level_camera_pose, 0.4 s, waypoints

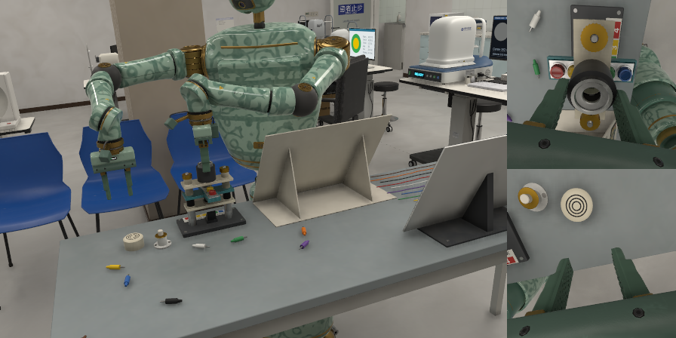R -402 458 1140, 0 100 -1, -94 0 -35, 46. L -164 410 1199, 0 100 0, -16 0 99, 52. Base. Camera 603, -2 34 94, 100 7 0
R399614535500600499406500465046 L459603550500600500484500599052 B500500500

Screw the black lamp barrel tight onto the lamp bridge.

R399615535500600499406500465046 L459602549499600500484500599062
